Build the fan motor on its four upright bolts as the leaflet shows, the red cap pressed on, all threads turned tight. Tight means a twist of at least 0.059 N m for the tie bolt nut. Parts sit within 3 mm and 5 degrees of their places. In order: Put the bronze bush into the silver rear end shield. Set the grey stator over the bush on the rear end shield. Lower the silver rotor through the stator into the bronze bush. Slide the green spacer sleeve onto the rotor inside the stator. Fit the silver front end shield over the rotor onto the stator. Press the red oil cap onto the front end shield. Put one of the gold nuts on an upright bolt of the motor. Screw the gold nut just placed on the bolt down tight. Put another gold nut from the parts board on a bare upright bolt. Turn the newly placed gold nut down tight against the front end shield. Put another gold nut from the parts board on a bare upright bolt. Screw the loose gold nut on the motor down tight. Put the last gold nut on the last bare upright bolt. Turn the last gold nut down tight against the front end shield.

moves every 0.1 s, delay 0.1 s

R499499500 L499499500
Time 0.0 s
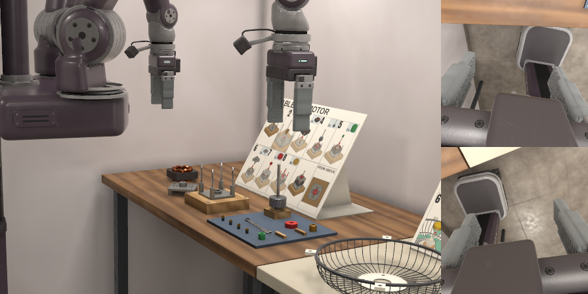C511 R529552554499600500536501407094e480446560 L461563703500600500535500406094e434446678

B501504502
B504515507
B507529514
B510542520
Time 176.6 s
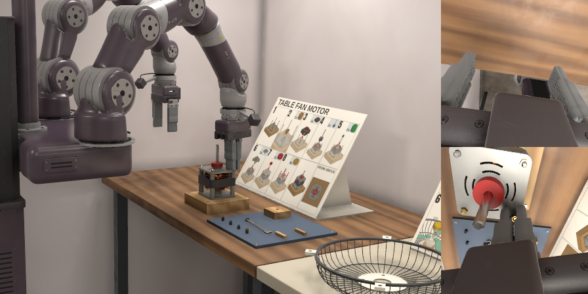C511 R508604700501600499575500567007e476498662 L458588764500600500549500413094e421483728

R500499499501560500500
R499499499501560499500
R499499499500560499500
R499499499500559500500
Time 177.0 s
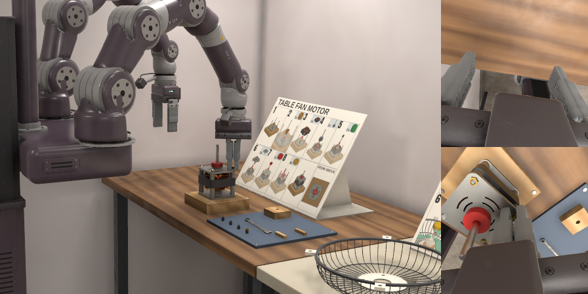C511 R508604700500600498599499483007e476498662 L458588764500600500549500413094e421483728

R499499499501559500500
R498499499501560500500
R498499499501560500500
R498499500500559500500
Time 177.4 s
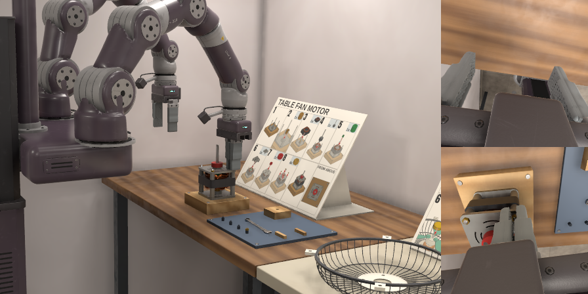C511 R508604700500600498558499418007e476498662 L458588764500600500549500413094e421483728

R498499500500560500500
R498499500501560499500
R498499500501559499500
R498499500501560500500
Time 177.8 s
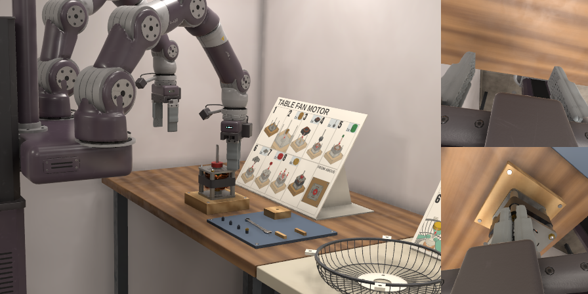C511 R508604700500600499462499408007e476498662 L458588764500600500549500413094e421483728

R498499501501560500500
R498499501501559500500
R499499501501559500500
R499499501501561500500
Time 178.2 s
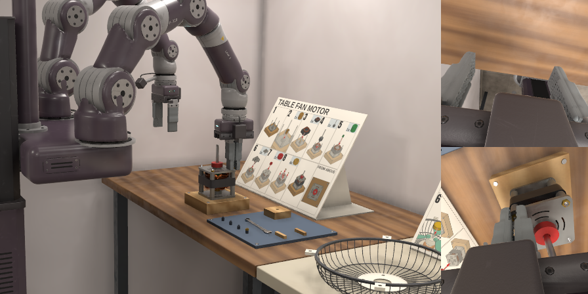C511 R508604700499600499404499472007e476498662 L458588764500600500549500413094e421483728

R499499501501556499500
R499499501501535499500
R499499501501513500500
hold
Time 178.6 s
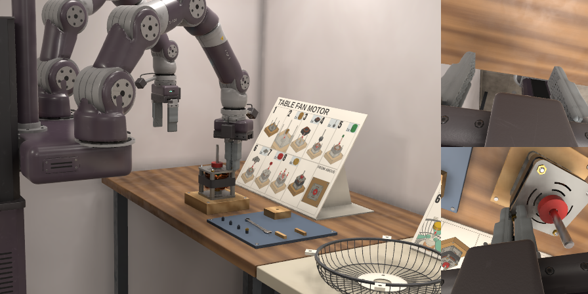C511 R508604700500600499411500545007e476498662 L458588764500600500549500413094e421483728

hold
R499499500500500500500
hold
hold
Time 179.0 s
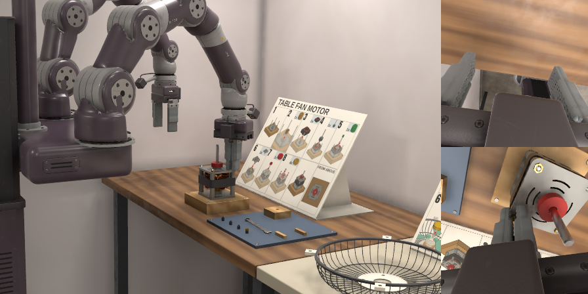C511 R508604700500600499412500547007e476498662 L458588764500600500549500413094e421483728

hold
R499499500501474500510
R499499501501449500506
R499498501500440500500
R500499500500440500500
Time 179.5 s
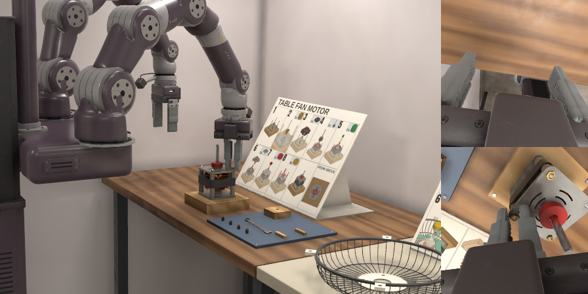C511 R508604700500600500401500512013e476498662 L458588764500600500549500413094e421483728

R500499499500440500500
R499499498500440500500
R499499498499441501500
R500499499499440501500
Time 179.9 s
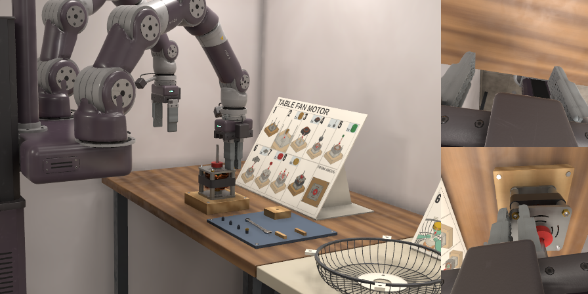C511 R508604701500600499428499430013e476498662 L458588764500600500549500413094e421483728

R500499499500439500500
R499500499500439500500
R499499499499441500500
R500499499499440500500
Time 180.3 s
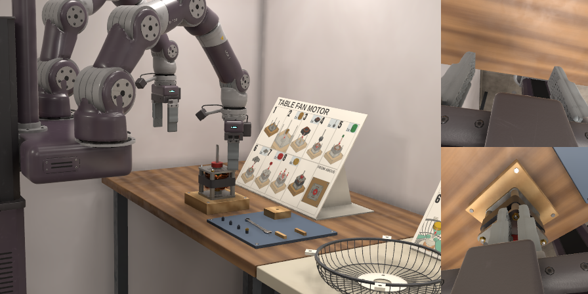C511 R508604701500600499499499400013e476498662 L458588764500600500549500413094e421483728

R500499499500440500500
R500499499500440501500
R499499498499440500500
R499499498499440500500
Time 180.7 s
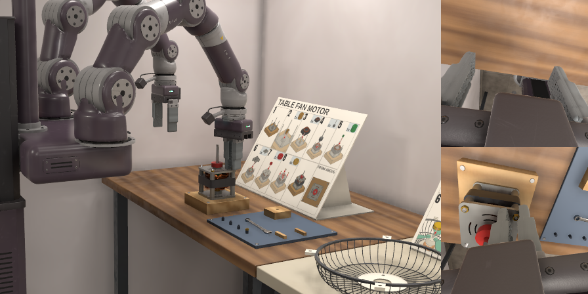C511 R508604701500600499584499446013e476498662 L458588764500600500549500413094e421483728

R500499499500441500500
R500499500500441500500
R500499499500440500500
R499499499499440500500
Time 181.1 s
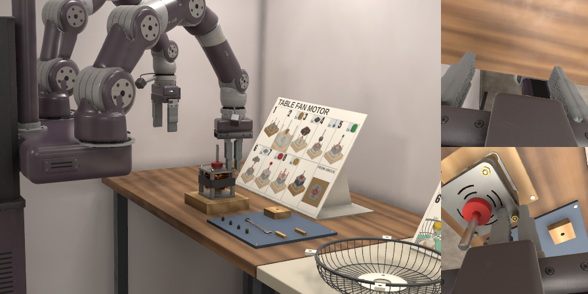C511 R508604701501600499595500532013e476498662 L458588764500600500549500413094e421483728

R499499499499439500500
R500499499500440500500
R500499499500441500500
R499499499500449500487
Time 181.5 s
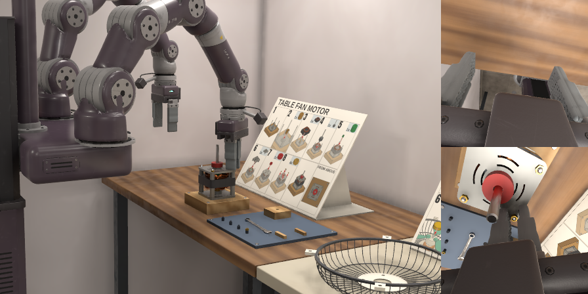C511 R508604701501600499533500595013e476498662 L458588764500600500549500413094e421483728

R499499499500490500500
R500499501501535500500
R500499500501556500500
R500499500501560499500
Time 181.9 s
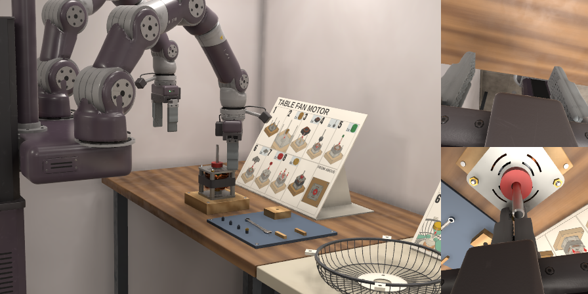C511 R508604700500600499516501599007e476498662 L458588764500600500549500413094e421483728

R500499500500560499500
R500499500501560500500
R500499499501560500500
R500499499501559500500
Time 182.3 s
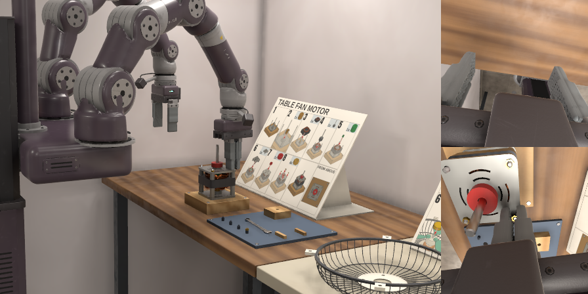C511 R508604700501600498588500548007e476498662 L458588764500600500549500413094e421483728

R499499499501560499500
R499499499501561499500
R499499499501560500500
R499499499501559500500
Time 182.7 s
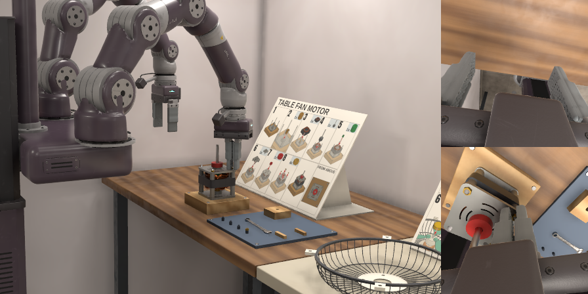C511 R508604701501600498592499461007e476498662 L458588764500600500549500413094e421483728

R498499499500560500500
R498499499500560500500
R498499500501559500500
R498499500501560500500
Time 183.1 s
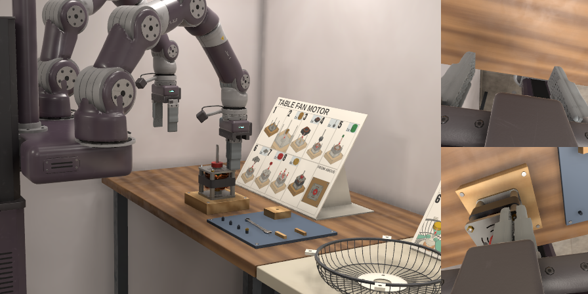C511 R508604700500600498528498404007e476498662 L458588764500600500549500413094e421483728

R498499500501559500500
R498499500501560500500
R498499501501560500500
R498499501501561500500
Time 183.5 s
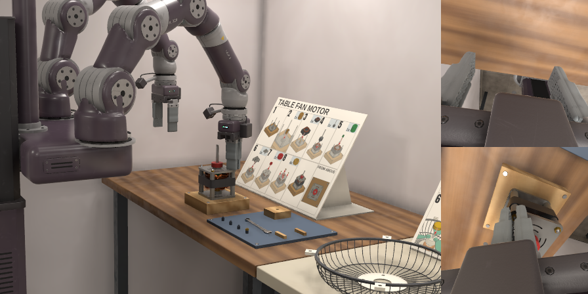C511 R508604700500600499443499418007e476498662 L458588764500600500549500413094e421483728

R498499501501560500500
R499499501501559500500
R499499501501559500500
R499499501501556499500
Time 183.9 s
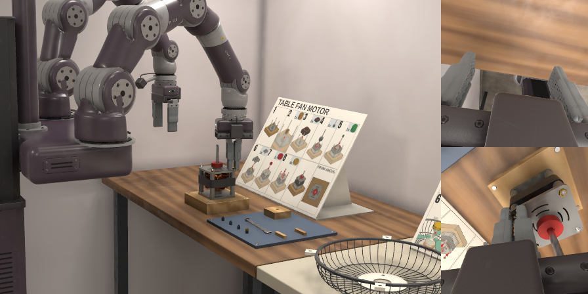C511 R508604700499600499400499495007e476498662 L458588764500600500549500413094e421483728

R499499501501536499500
hold
hold
hold
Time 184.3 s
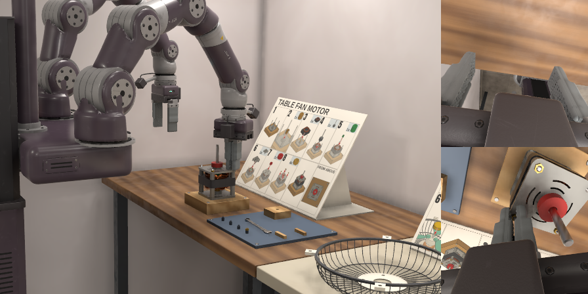C511 R508604700500600499412500547007e476498662 L458588764500600500549500413094e421483728

R499499500500500500500
hold
hold
hold
R499499500501474500510
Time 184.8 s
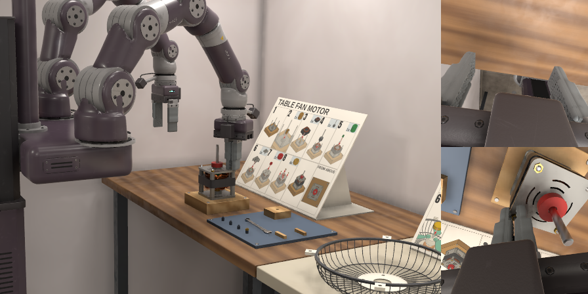C511 R508604700500600499412500547007e476498662 L458588764500600500549500413094e421483728

R499499501500449500506
R499499501500441500500
R500499500500440500500
R500499499500441500500
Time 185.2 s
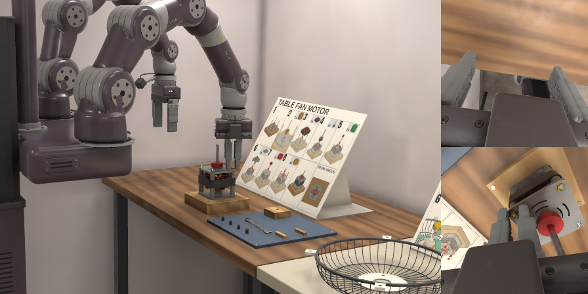C511 R508604701500600499402500479013e476498662 L458588764500600500549500413094e421483728

R499499498500440501500
R499499498499440501500
R500499499499440500500
R500500499500440500500
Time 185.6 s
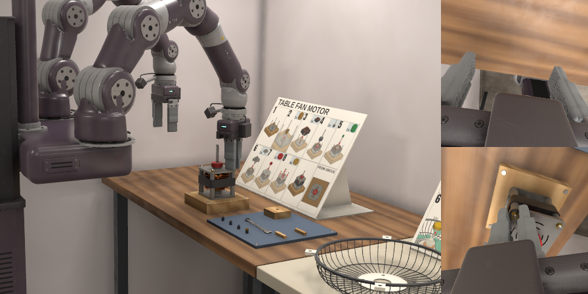C511 R508604701499600499455498410013e476498662 L458588764500600500549500413094e421483728

R499500499500440500500
R499499499500440500500
R500499499499440500500
R500499498499440500500
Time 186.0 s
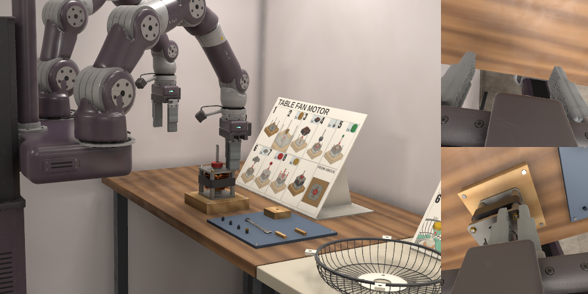C511 R508604701500600499543499410013e476498662 L458588764500600500549500413094e421483728

R500499499499440501500
R500499499500440501500
R500499499500440500500
R499499499500440500500
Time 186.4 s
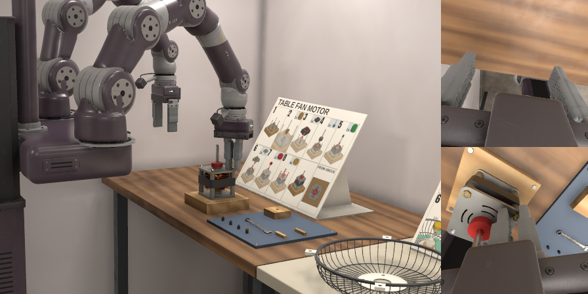C511 R508604701500600499597500477013e476498662 L458588764500600500549500413094e421483728

R499499499500440500500
R499499499500440500500
R500499499499440500500
R500499499499441500500
